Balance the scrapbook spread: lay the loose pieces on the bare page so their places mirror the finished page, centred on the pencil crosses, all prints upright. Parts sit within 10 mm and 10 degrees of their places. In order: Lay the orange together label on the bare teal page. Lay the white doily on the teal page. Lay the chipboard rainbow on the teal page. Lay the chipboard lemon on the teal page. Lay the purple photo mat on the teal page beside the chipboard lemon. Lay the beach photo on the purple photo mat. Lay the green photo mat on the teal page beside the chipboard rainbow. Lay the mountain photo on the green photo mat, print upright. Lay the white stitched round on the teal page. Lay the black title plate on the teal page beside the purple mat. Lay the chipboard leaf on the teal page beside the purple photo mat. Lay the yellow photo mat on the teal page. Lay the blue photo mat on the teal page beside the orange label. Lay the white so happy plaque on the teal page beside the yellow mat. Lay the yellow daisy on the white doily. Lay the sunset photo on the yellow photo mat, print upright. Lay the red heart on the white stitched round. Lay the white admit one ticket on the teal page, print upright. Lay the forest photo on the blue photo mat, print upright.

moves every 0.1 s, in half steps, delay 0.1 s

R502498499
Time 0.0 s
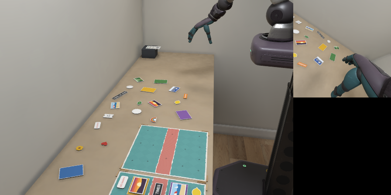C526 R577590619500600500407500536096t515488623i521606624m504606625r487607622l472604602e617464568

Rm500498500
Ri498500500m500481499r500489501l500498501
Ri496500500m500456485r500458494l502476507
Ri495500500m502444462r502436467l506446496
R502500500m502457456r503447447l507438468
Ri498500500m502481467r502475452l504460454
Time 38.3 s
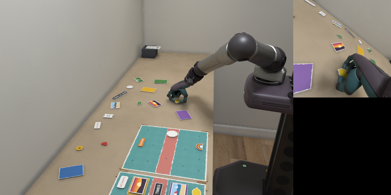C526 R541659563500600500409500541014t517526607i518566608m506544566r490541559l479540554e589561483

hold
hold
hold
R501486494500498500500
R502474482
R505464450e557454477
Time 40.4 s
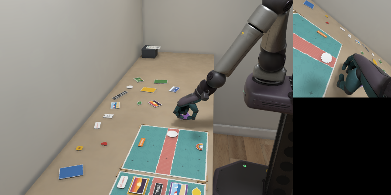C526 R544649502500600500405500533005t517532606i518560607m506543574r490540566l479539559e618523496

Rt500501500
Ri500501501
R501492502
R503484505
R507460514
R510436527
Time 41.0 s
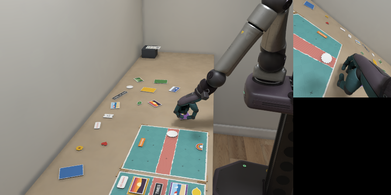C526 R544648502500600500405500532004t517533606i518560608m506543574r490541566l479539559e618522497

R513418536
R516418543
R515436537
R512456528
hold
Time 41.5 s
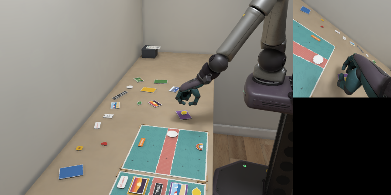C526 R546634509500600500405500533004t517533606i518560608m506543574r490541566l479539559e624512515

R504490507
hold
hold
R497502505t500498501i499503500
R485510511500502500500t499489500i498513500
R463528524500504500500t499488501
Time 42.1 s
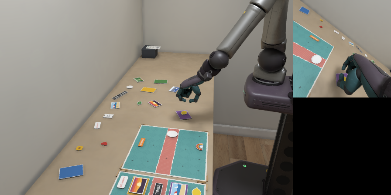C526 R547632510500600500405500532004t517533606i518561608m506543574r490541566l479539559e626510518

R443546537500508500500t499490500
R443566556500510500500
R454580569500512500500
R490580574500510500500
R521572571500510500500e494620319
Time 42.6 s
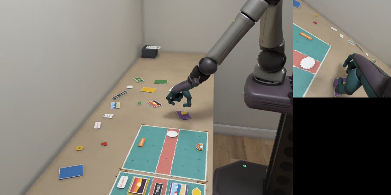C526 R537642518500600500407500537023t516521607i516573608m506543574r490541566l479539559e615518508

R544556563500508502500e517630325
R550540554499508504500e520620363
R545530544e514596404
R533520531501504502500e508562444
R520512518e503534472
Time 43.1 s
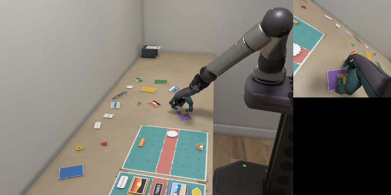C526 R544654530500600499410500543023t516521607i516573608m506543574r490541566l479539559e615541478

R510506509e501514490
Re500504498
hold
hold
hold
R501508502498508500500
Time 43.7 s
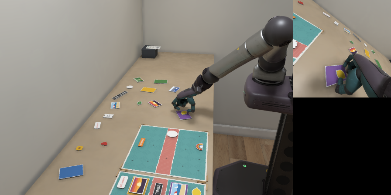C526 R546656533500600500410500543023t516521607i516573608m506543574r490541566l479539559e615545474

R503516503498514500500
R503520503498514500500
R503520503t501505500i501495500
hold
R502508500i501495500
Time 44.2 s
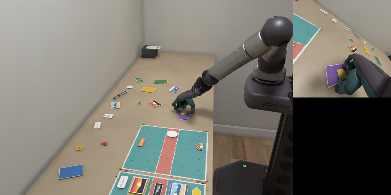C526 R546659533500600499413500549022t516521607i517573608m506543574r490541566l479539559e614546475

Ri500497500
Rt500501500
Rt500501500
Rt500499499i501497499
Rt500502498i501495498m500500498r500500498l500500498
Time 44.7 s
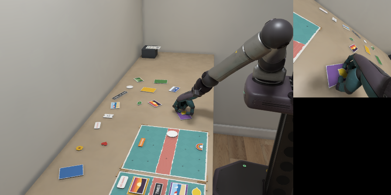C526 R546660533500600499413500550014t517526607i517567608m506543574r490541566l479539559e613547474

Rt500505498i501492497m500500497r500500497
Rm500500497l501500497
R501498502t500506498m500500497r500500497
R501496502m500500497r500500497l501501497
R501492502m500500497
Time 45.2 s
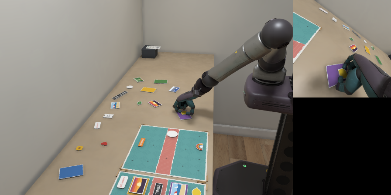C526 R546660533500600499413500549014t517526607i517566608m506544571r490540563l479539557e613547474

R501484502m500500497r500500497l500500498
R501478502m500500497l500500498e509474513
Re508478510
R502488500m500500497r500501497l500501498
hold
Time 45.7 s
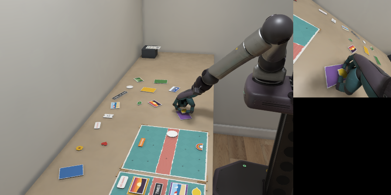C526 R546657533500600499413500550014t517526607i517566608m506544566r490540559l479540553e614544476

hold
Rm500501498r500501499l500501499
hold
R503492497
R502480490502500500500r500501499
R503470466502498500500
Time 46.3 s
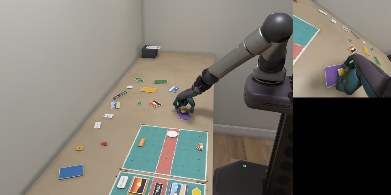C526 R546656533500600499413500550014t517526607i517566608m506545563r490542556l478541551e614543477

R502468435500494500500
R501472397500492500500
R501476366500488500500
R502480346500486500500
R502484338500486500500e510464542
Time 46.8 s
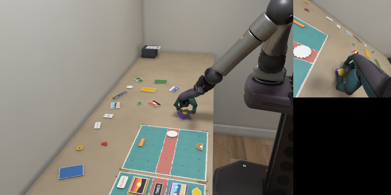C526 R546651518500600500411500546014t517526607i517566608m506545563r490543556l478541551e620529487

R502490336500486500500e503484519
R503494334500486500500e498500500
R505500334498486500500e494514484
R505506334498486500500e491524471
R504510336498486500500e489534462
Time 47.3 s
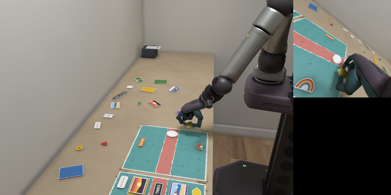C526 R546649485500600501407500537014t517526607i517566608m506545563r490543556l478541551e621525492

R502512336500486500500e487542455
R502516336500486500500e485550453
R502518338498486500500e482558450
R503522350498488500500e482560450
R504522371498490501500e485558455
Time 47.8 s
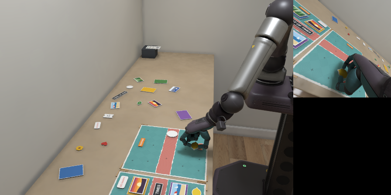C526 R547652451500600501404500528014t517526607i517566608m506545563r490543556l478541551e619533483

R504524404500492502500e487552462
R503524439500494502500e491542471
R502524469e493532478
R501524488498498500500e496524484
R500522498
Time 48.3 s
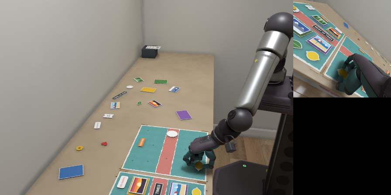C526 R547657431500600501403500523014t517526607i517566608m506545563r490543556l478541551e616543476

R500516500
R500510502t500503499i501496499
Rt501500500i500499500
Rt500498500i500502500
Rt499496501i499503500
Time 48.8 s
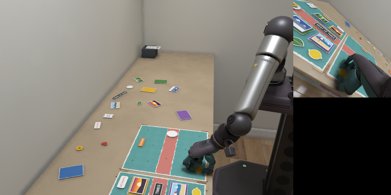C526 R547661431500600500403500522014t517526607i517566608m506545563r490543556l478541551e616545474

Rt499497500
Rt500499500i500503500m500499503r500499502l500499501
hold
Ri500502500
R502498500r500500501l500500501
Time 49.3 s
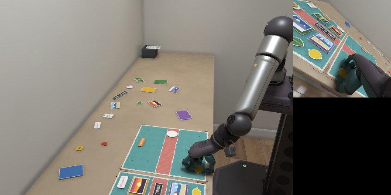C526 R547661431500600500403500522019t517523607i517570608m506544565r490542557l478541552e616545474

R502496500
hold
Rm500500502r500500502l501500502
Rm500500505l500500503
Ri500499500m500500506l501500503
Rm500500506r500500502l500500503
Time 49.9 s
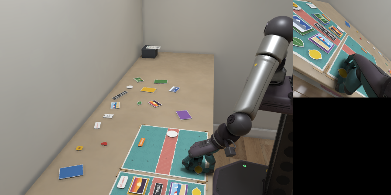C526 R547660431500600500403500522019t517523607i517571608m506543567r490542560l478540554e616545474

Rt500500499
Rr500500502
Rm500500501r500500502l500500502
R500498502
Rm500500501r500500502
Rr500500502l501499501
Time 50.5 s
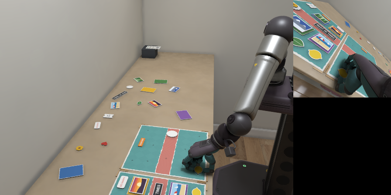C526 R547660431500600500403500522018t517523606i517570608m506543574r490542563l478540558e616545474

hold
Rr500499501
Rr500499501
hold
R501496502
R501490502r500500501
R501480502t499495501i499506500
R502466509t498493501i499508500
R501454521500498500500t499496500i499505500
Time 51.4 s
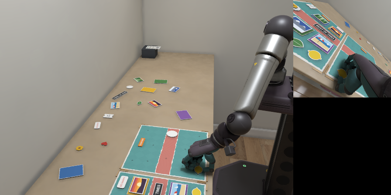C526 R547659431500600500403500522019t517523606i517571608m506543574r490540566l479539559e616544475

R501450554500494500500t499491507i499512511
R499452586500488498500t499489512i499508511
R500460624500484498500
R500464648500482498500i500503503
R500470663500480498500t499499502
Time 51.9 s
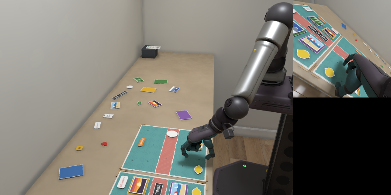C526 R547650442501600500401501517041t515508617i515585619m506543574r490540566l479539559e618534483

R501476667500480498500t500500501
R501484667500480498500
R500490669500480498500
R500496669501480496500
R502500670501480496500e523514465
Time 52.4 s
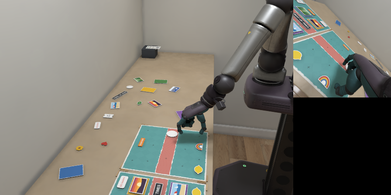C526 R546646476501600500400501503043t515507620i515587620m506543574r490540566l479539559e622522495

R503504668499480496500e508536442
R501506665499480498500
R499510659498480500500
R500514648500482500500e420544490
R500520624500486500500e414542499
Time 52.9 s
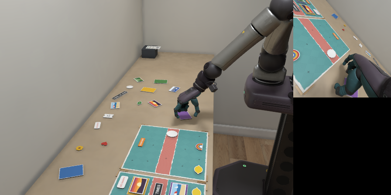C526 R546647510504600501401504489043t515507620i515587620m506543574r490540566l479539559e621528488

R501522595500488500500e420540505
R501526562e435538502
R501528537e453536498
R502522517500498500500e472526495
hold
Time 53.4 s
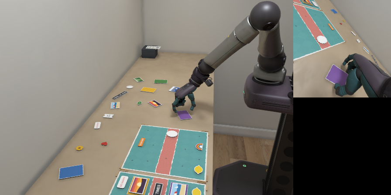C526 R546652528504600501402504481043t515507620i515587620m506543574r490540566l479539559e606536488

hold
hold
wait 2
R504508501
R504518499
R504522499
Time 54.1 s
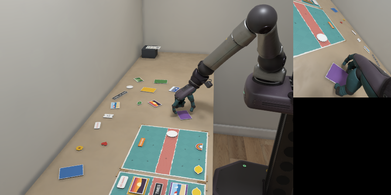C526 R546654529504600501402504480043t515507620i515587620m506543574r490540566l479539559e604538488

R504520499t500502497i500496495
R502516500t500503498i500498500
R502516500t500505499i500495500m500500498r500500498l500500499
R502514500t500503494i500497494m499500500r499500500l500500501
R504512501t500502498i500499499l500500501
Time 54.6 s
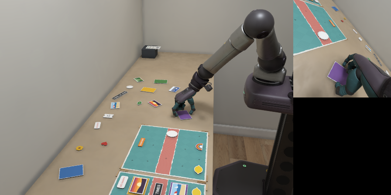C526 R546658529504600501402504481037t515511618i515583619m506543573r490540565l479539559e602541486

R504512501t500503500i500496500m500500499r500500499l500500499
R502506500t501507499i501493499m501500497r500500497l501500497
R504510501t500504498i500497498
Rm500500497r500500497l501500497
R504506501m500500497r500500497
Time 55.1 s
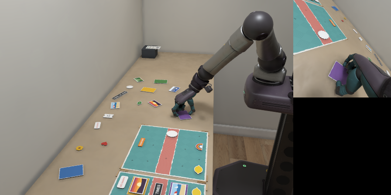C526 R546659529504600501402504481033t515514614i515579613m507543571r490540563l479539557e601543485

Ri500498501m500500497l500501498
R504502501t500503499i500498500r500501498
R504500501
R503498503
R503492503i501497499
R503484503
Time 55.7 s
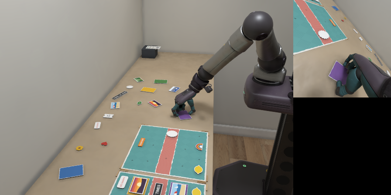C526 R546659529504600501402504480032t515514613i515579613m507543568r490541560l479540555e601543485

R502478500e514484503
R502482500t501504499m500501499l500500499
Ri500497499m500501498r500501498
Rt501505499i500496499l500501498
Rt500506498i500495498m500500497r500501498
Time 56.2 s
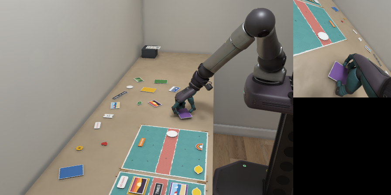C526 R546656529504600501402504480032t515514612i516579612m507544567r490541560l478540554e602540486

Rr500501498l500501498
Rm500501498
R501492496m500501498r499501498
R501480490l500500499
R497470464500504500500
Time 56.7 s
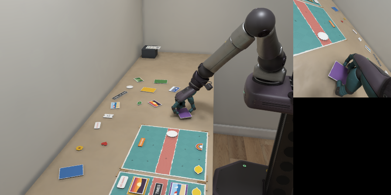C526 R546656529504600501402504480033t515515611i515579612m507545564r490543557l478542552e603540486

R493466430500508500500e569458497
R488470392500514500500e585458491
R484476360500518500500e586458495
R483482355500520500500e566460506
R484486374500516502500e538466520
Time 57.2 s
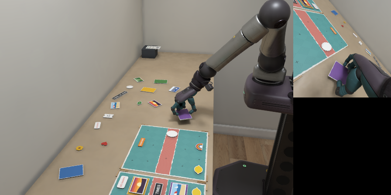C526 R544651514505600501401505487033t515515611i515579612m507545563r489543556l478542551e615532486

R488492400500514502500e513468532
R490496417500510500500e488468547
R490496417500510500500e459464574
R483494403500512502500e444472576
R483496386500516502500e443490554
